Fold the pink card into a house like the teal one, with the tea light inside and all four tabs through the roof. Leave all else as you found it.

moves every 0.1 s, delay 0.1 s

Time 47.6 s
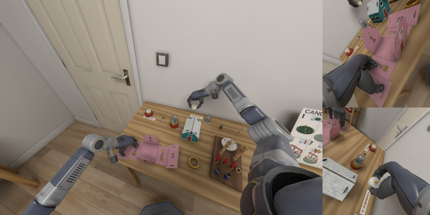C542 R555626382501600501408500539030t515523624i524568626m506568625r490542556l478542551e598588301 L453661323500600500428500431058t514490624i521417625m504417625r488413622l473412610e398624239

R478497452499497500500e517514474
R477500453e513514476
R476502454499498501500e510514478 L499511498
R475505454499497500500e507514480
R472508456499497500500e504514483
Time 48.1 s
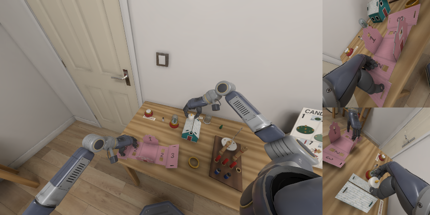C542 R544624356500600501406500535030t515523624i524568626m506568625r490542556l478542551e607595287 L453661323500600500428500431058t514490624i520416625m504416625r488413622l473412610e398624239

R470510458500497500500e502513486
R469512460500497500500
R468514462499497501500
R466516466499497501500
R464518469500498500500
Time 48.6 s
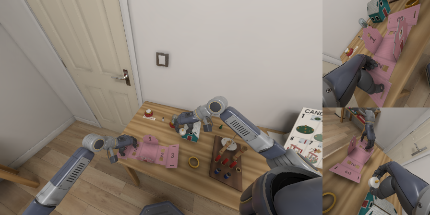C542 R528630333500600501404500529030t515523624i524568626m506568625r490542556l478542551e608603280 L453661323500600500428500431058t514490624i521416625m504416625r488413622l473412610e398624240

R462520472500498500500e488512505
R461522475500497500500e485512509
R459524480500497500500e481514513
R458526485500497500500e476515515
R459526490500497500500e473514515
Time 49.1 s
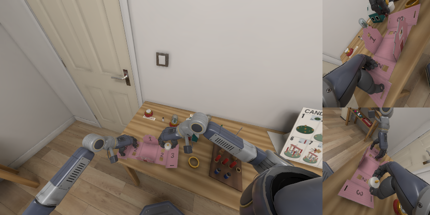C542 R507641319500600501403500525030t515523624i524568626m506568625r490542556l478542551e600611284 L453661323500600500428500431058t514490624i521416625m504416625r488413622l473412610e398624240

R460526494e473513514
R467522497500498501500
R474518500
R479515502500499500500
R482513502500499500500
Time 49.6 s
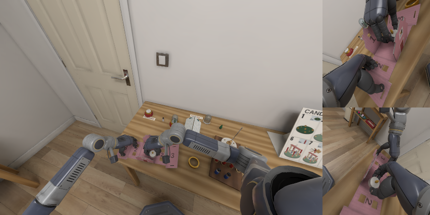C542 R487655315500600500402500520030t515523624i524568626m506568625r490542556l478542551e586617291 L453661323500600500428500431058t514490624i521416625m504416625r488413622l473412610e399624239

R489511502
R497509501
R500505500
R501502500
hold
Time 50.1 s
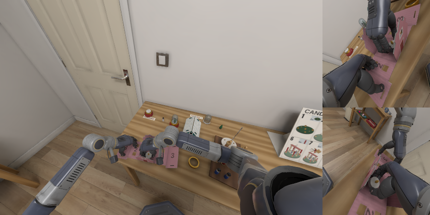C542 R482660316500600500402500519030t515523624i524568626m506568625r490542556l478542551e582619292 L453661323500600500428500431058t514490624i521416625m504416625r488413622l473412610e399624239

R500501500
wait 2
Rt501513497i499493498m500494498r500501500
Rt500504499i499498499m500498499
Rt500499500i500501500m500501500r500499500
Rt500498500i500502500m500502500r500499500
Rt500497500i500503500m500503500
Rt500496500i500504500m500504500
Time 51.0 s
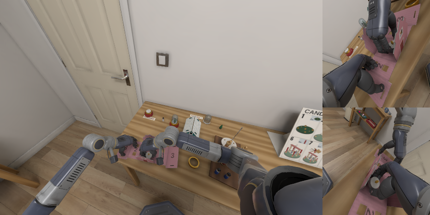C542 R482661316500600500402500519034t515521625i524569626m506569625r490542556l478542551e582619292 L453661323500600500428500431058t514490624i521416625m504416625r488413622l473412610e399624240

Rt500495500i500507500m500507500r500499502l500498504
Rt500498500i500505500r500499506l500499503
Rl501498505
Rt500501500l501499502
Rr500500502l500500502
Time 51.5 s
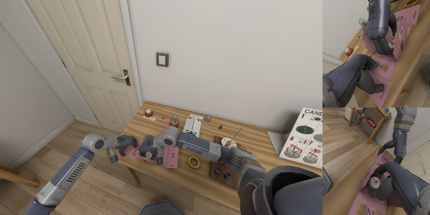C542 R482661316500600500402500519045t515517624i524576625m506576625r490541561l478540554e582619292 L453661323500600500428500431058t514490624i521416625m504416625r488413622l473412610e399624239

Rr500500502l500500502
R500499500r500500502
R500495500r500500502
R500489499r500500502l500500502
R500482499r500500502
R500476501
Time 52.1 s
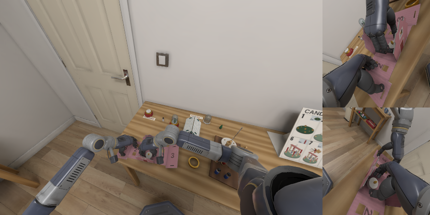C542 R482657316500600500402500519044t515517624i524576625m506577625r490541565l478540558e582619293 L453661323500600500428500431058t514490624i521416625m504416625r488413622l473412610e399624239

R503473506l501500501e502486513
R507472512
R511474518l501499501
R513478521
R513482520
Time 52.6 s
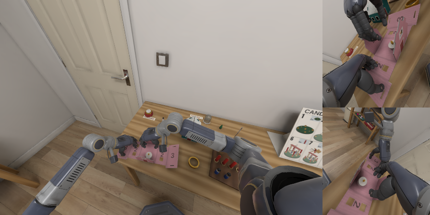C542 R486643322500600500402500519044t515517624i524576625m506577625r490541566l479539560e583612299 L453661323500600500428500431058t514490624i521416625m504416625r488413622l473412610e399624239

R510486517
R506493511
R502498507
R501500504
R500500502
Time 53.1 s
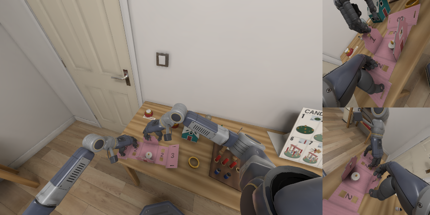C542 R490638329500600500402500519044t515517624i524576625m506577625r490541566l479539560e585608300 L453661323500600500428500431058t514490624i521416625m504416625r488413622l473412610e399624239

hold
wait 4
R500501501
R500501502
R500500501500499500500
hold
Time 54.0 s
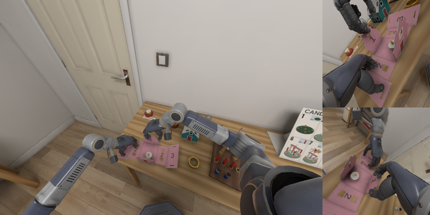C542 R490638330500600500402500519044t515517624i524576625m506577625r490541566l479539560e585608301 L453661323500600500428500431058t514490624i521416625m504416625r488413622l473412610e399624239

hold
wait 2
R499500497
R499498493500501500500
R498488487
R496478480e501491506
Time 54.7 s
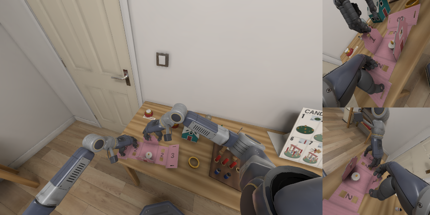C542 R490637328500600500402500520044t515517624i524576625m506577625r490541566l479539560e585608300 L453661323500600500428500431058t514490624i521416625m504416625r488413622l473412610e399624239

R493480470e500492506
R492488460e498499503
R492495457e496504501
R491501457e494507500
R492509460e493510497
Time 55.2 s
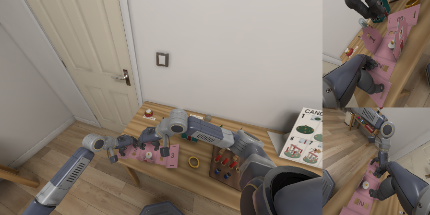C542 R486629309500600501402500520044t515517624i524576625m506577625r490541566l479539560e584606302 L453661323500600500428500431058t514490624i521416625m504416625r488413622l473412610e398624239

R493514466e494513494
R496518481e499512492
R499519496
R501512506
R502503511
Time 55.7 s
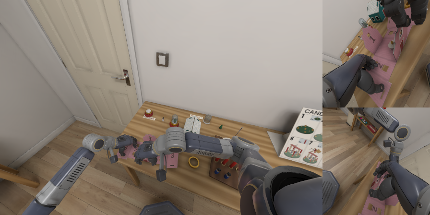C542 R484638297500600500402500519044t515517624i524576625m506577625r490541566l479539560e582612299 L453661323500600500428500431058t514490624i521416625m504416625r488413622l473412610e398624240

R503500512
R502499511
R501499508
hold
R500500501
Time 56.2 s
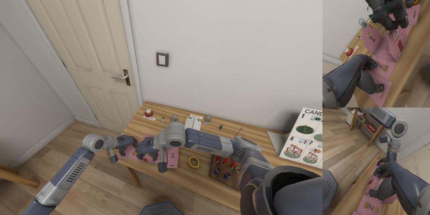C542 R485638303500600500402500519044t515517624i524576625m506577625r490541566l479539560e584611299 L453661323500600500428500431058t514490624i521416625m504416625r488413622l473412610e398624240

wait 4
R500500500
R500500501500499501500
hold
hold
hold
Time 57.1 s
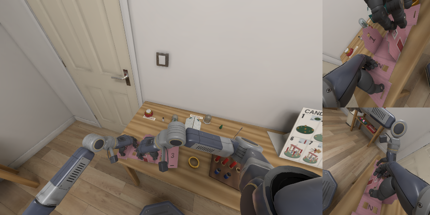C542 R485638303499600500402499519044t515517624i524576625m506577625r490541566l479539560e584611298 L453661323500600500428500431058t514490624i521416625m504416625r488413622l473412610e398624240

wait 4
R501501499
hold
hold
hold
R499500497500501499500t500509500i500491500m500491500
R500499495500502499500t500512500i500488500m500488500
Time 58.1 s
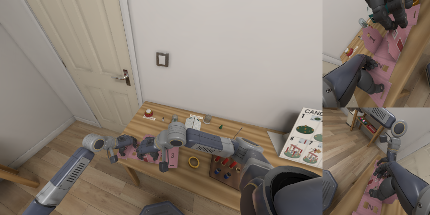C542 R485638303499600500402499519044t515517624i524576625m506577625r490541566l479539560e585611298 L453661323500600500428500431058t514490624i521416625m504416625r488413622l473412610e398624240

R509495495499508500500t500512500i500487500m500488500
R519492496499515501500t500510500i500494500m500494500
R524492496499518502500t500504500i500494500m500494500
R525493497499519501500t500503500
R525494498499518501500t501506498i499495499m500496499l500500499e516505479
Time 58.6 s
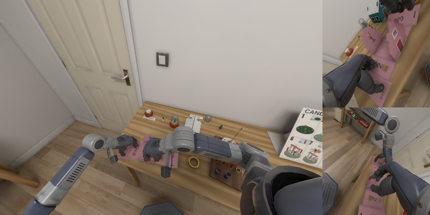C542 R492635301498600499407499538015t515532625i524562626m506563626r490541566l479539560e589614292 L453661323500600500428500431058t515490624i521416625m504416625r488413622l473412610e398624240

R525496499499518501500t500502500i500499500m500499500e517504477
R525499499499518501500
R525502500499518501500 L499509498
R524504501499518501500 L499502498
R524506502499518501500 L500494497
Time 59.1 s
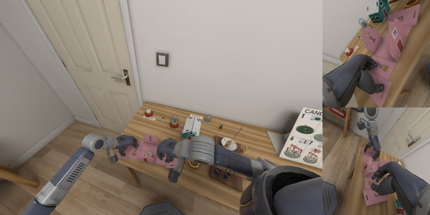C542 R506634300495600498426497568010t515534625i524559626m506560626r490541566l479539559e598617277 L453661323500600500428500431058t515489624i521416625m504416625r488413622l473412610e398624240

R524508503499518501500 L509489496499504501500t500502500
R523510502499518501500 L517489495500507501500
R522512503499518501500 L521493494500508501500
R521514504499518501500 L521496494499508501500
R519516505499518501500e508494479 L521500495499507500500
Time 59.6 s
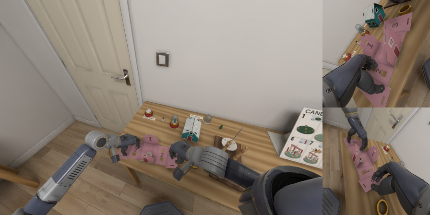C542 R518638302491600499455497589010t515534625i524559626m506560626r490541566l479539559e605618258 L459657321498600499422498437062t515492624i521415626m504415625r488413622l473412610e398623244

R517517506499519501500e511488491 L520503496500506500500
R516519507499519501500e511486500 L512507497
R515520507499518502500e509487504 L504510498
R512521506499518502500e505493509 L500510499
R509521506499518501500e499499512 L499508499
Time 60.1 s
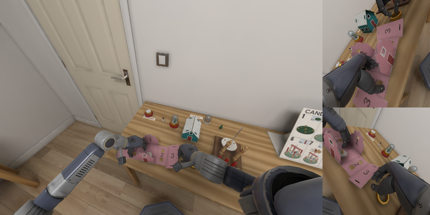C542 R528649306488599500489499599010t515534625i524559626m506560626r490541566l479539559e610612252 L466660319497600498417497444062t515492624i521415626m504415625r488413622l473412610e400623247

R505522507499518501500e490511507 L499507499
R500521507499517501500e483521501 L499509499m500499500
R498513504499511501500 L499509499i500499500
hold
Li500498500m500498501
